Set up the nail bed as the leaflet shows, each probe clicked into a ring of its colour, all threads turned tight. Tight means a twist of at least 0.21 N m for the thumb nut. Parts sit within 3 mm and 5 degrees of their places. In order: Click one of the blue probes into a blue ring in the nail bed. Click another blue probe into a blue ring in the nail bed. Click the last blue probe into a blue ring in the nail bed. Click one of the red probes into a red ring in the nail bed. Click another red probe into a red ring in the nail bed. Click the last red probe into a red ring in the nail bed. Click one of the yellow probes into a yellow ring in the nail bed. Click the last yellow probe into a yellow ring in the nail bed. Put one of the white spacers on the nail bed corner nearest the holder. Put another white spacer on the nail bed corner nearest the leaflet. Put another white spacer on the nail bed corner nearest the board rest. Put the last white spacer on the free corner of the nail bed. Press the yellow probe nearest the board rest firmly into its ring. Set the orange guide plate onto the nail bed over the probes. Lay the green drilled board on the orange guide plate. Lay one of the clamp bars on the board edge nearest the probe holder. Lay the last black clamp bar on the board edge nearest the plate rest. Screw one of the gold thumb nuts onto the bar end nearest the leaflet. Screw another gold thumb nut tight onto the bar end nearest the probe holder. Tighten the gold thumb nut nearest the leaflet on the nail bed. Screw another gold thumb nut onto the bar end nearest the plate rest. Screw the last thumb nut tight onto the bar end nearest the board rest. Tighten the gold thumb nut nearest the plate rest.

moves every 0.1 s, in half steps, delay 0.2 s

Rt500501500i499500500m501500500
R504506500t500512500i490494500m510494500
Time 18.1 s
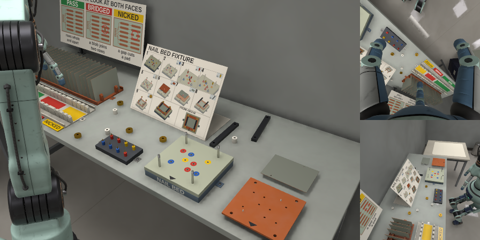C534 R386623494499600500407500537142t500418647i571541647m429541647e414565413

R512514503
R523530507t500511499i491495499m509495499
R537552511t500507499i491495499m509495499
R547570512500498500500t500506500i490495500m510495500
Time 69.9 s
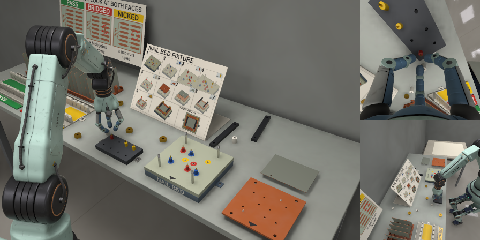C534 R424697529500600499402500522021t500481647i516509647m484509647e417584458

hold
R500500500500502500500
hold
hold
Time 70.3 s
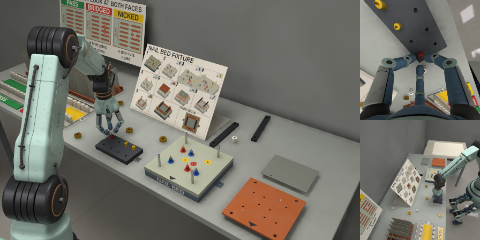C534 R424699529500600500402500522021t500481647i516509647m484509647e417584459

R500506498
R500514498500498500500
R500524498
R499528496
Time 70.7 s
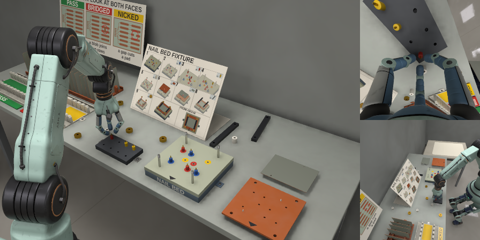C534 R424700529500600500403500523021t500481647i516509647m484509647e417585459

R499526496
R500518500
R500510500
R500502500502500500500
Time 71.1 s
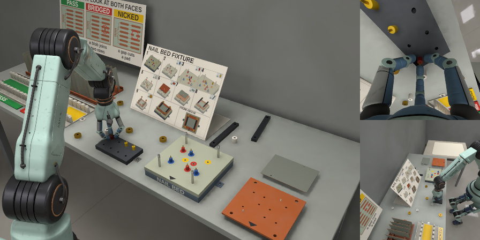C534 R424705528500600500402500522021t500481647i516509647m484509647e417586462

R500500500
hold
Rt500505500i496498500m505497500
hold
Rt500505500i496497500
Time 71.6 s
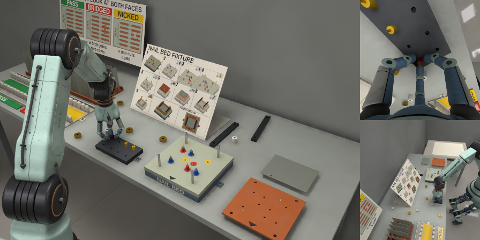C534 R424706528500600500402500522021t500481647i516509647m484509647e417587462

Rt500505500i496497500m505497500
Rt500505500i496497500m505497500
Rt500501500i498499500m501500500
Rt500504498i495497497m506497496
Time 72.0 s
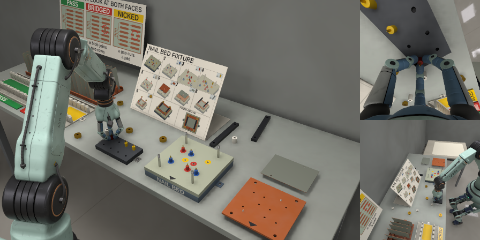C534 R424706528500600500402500522011t500487647i512507647m489506647e417587462

Rt500508495i489494493m511494492
R500498500t500511494i486492491m515491490
R500486500m514492491
R502470498m513492492
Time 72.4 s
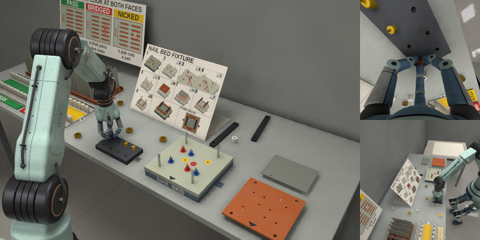C534 R424706528500600500402500522008t500488647i511506647m491505647e417587462

R515452492500502500500
R532440482500506500500
R559454467500508500500
R583474452498506500500
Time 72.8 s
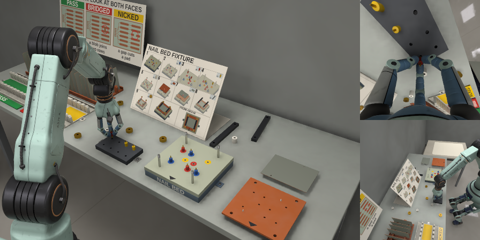C534 R425700528500600500403500522007t500489646i511506646m491505646e417584459

R594488445498506500500
R596490445500508498500
R594492445500508498500
R596494445498508500500
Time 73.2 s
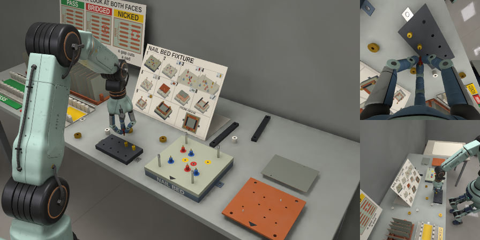C534 R441693518499600500404499528007t500489646i511506646m491505646e422579450

R596494445498506500500
R593494447498506498500
R594492445500506498500
R594494445500508498500
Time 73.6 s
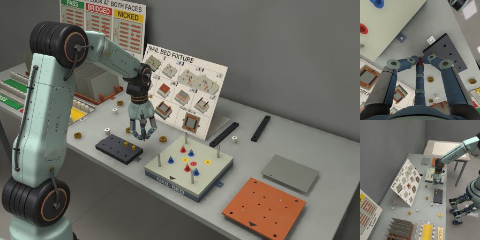C534 R462691506499600500406499533007t500489646i511506646m491505646e427577445

R596494445498508500500
R593494447498506500500
R593496447498506498500
R589500447498508498500
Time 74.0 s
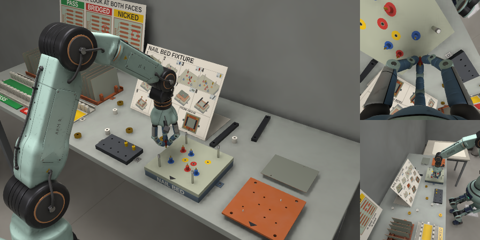C534 R483690494499600501407499538007t500489646i511506646m491505646e433578442

R574510459500506498500
R548524474500504500500
R524528487
R506526497500502498500
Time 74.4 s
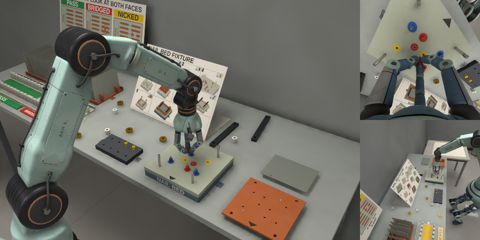C534 R501690483500600501409499542007t500489646i511506646m491505646e441580441

R500514500
R498506500
hold
hold
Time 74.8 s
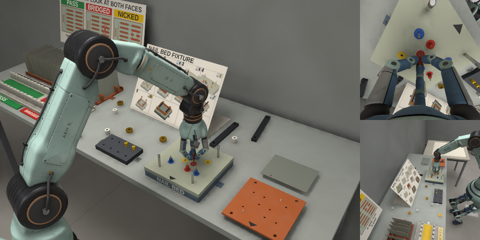C534 R504695482500600501410500544007t500489646i511506646m491505646e445582442

hold
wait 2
R500504502496500500500t500515491i481489487m518490488
R500510502494500501500t500516491i480488486m520489487
R500514502
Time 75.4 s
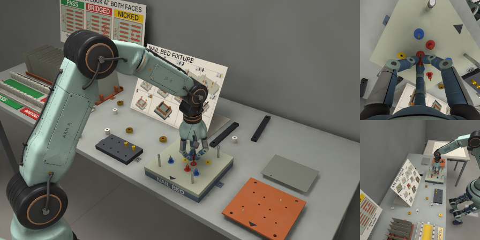C534 R504695482500600501410500544007t500489646i511506646m491505646e445582442

R500516500i480488486m520489486
R500516500
R500516500
R500520500m519489487
